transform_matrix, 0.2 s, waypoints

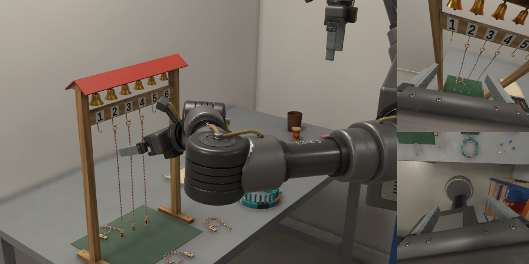R 283 -143 538, 0 0 -100, 0 -100 0, 110. L 660 221 346, 89 -23 -39, -25 -97 0, 110. Base. Camera 49 1229 835, 39 -85 -36, -91 -42 0
right matrix: 1.000 0.000 0.001 0.283 0.000 -1.000 0.002 -0.143 0.001 -0.002 -1.000 0.538; gripper: 0.110
left matrix: 0.376 -0.248 0.893 0.660 -0.094 -0.969 -0.229 0.221 0.922 0.002 -0.388 0.346; gripper: 0.110
base: 0.000 0.000 0.000

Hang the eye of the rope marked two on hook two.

done
